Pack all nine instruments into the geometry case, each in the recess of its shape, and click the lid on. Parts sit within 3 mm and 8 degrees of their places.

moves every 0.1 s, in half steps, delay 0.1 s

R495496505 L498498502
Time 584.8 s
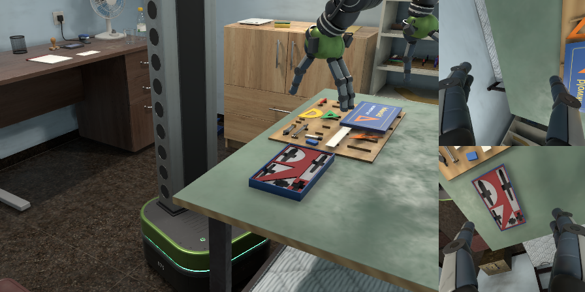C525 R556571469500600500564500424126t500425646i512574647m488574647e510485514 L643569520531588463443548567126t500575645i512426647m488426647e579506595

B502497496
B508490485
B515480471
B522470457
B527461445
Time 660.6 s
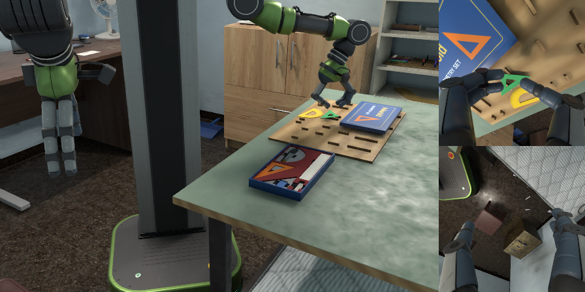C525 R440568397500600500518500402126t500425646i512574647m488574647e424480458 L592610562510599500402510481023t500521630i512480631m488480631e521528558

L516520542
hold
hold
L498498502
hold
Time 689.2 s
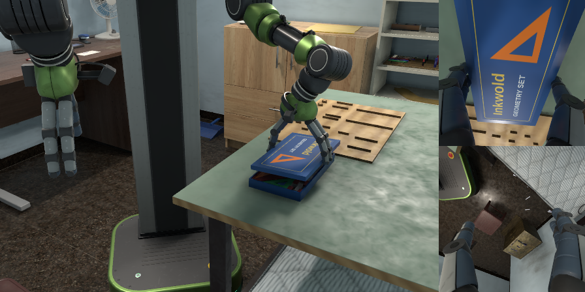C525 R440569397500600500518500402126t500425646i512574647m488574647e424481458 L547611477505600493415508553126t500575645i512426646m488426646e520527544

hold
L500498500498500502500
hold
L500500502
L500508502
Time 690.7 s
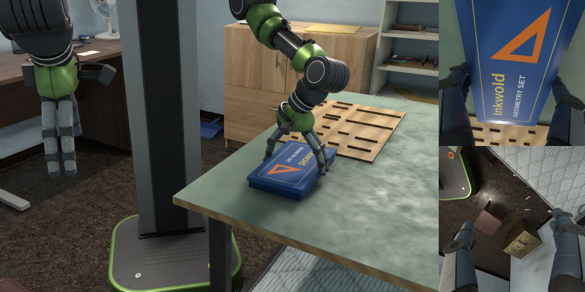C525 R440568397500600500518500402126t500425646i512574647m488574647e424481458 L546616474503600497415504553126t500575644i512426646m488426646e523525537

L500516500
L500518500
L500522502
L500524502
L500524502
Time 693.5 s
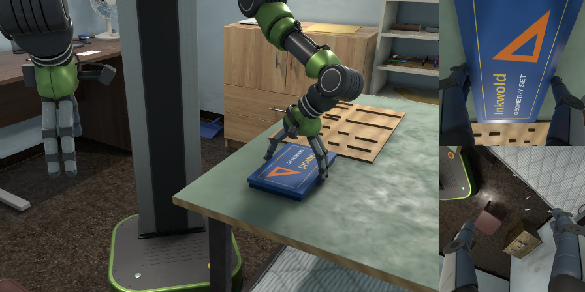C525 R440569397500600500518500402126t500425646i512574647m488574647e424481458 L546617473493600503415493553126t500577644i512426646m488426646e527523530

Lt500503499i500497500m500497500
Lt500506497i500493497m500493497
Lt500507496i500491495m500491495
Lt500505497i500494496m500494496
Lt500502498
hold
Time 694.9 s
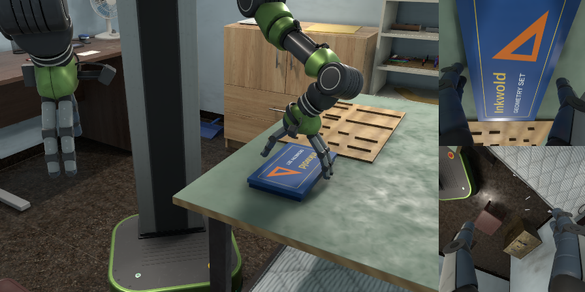C525 R440569397500600500518500402126t500425646i512574647m488574647e424481458 L546615474494600502415494553126t500584640i512417641m488417641e527523531

L490432516486500479500
L488420520483500472500
L487412522480500469500
L487408524480498467500
L490424520483498474500
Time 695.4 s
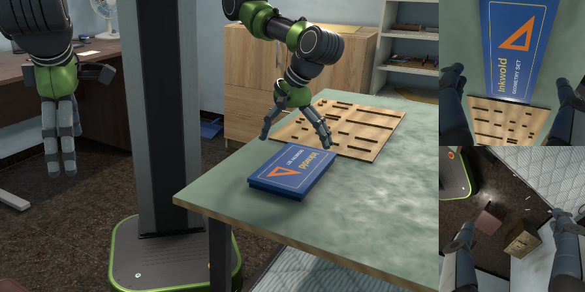C525 R440569397500600500518500402126t500425646i512574647m488574647e424481458 L545600477512599491416515552126t500584640i512417641m488417641e517527548

L495454513
L499482506495500493500
hold
hold
hold
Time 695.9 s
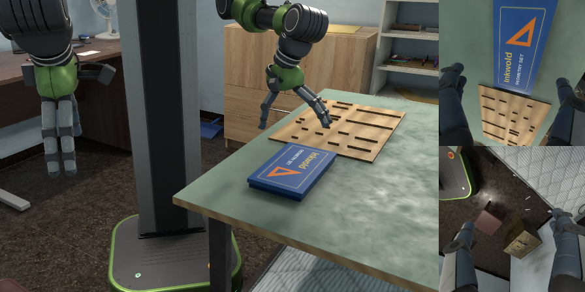C525 R440569397500600500518500402126t500425646i512574647m488574647e424481458 L544592478521597485418526551126t500584640i512417641m488417641e512528557

hold
hold
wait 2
L500498500
hold
hold
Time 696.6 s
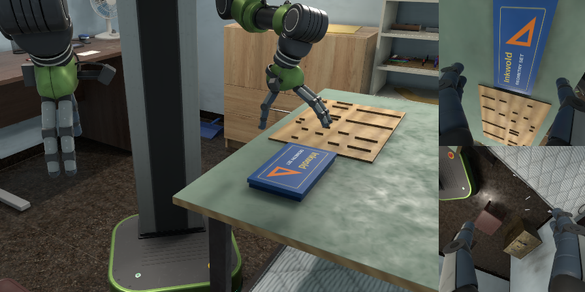C525 R440569397500600500518500402126t500425646i512574647m488574647e424481458 L544592478521597485418526551126t500584640i512417641m488417641e512528557

hold
hold
hold
hold
hold
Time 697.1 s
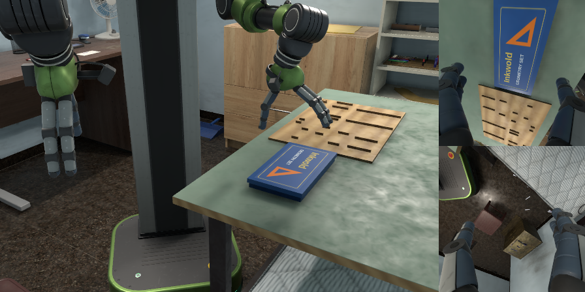C525 R440568397500600500518500402126t500425646i512574647m488574647e424481458 L544592478521597485418526551126t500584640i512417641m488417641e513528557

done
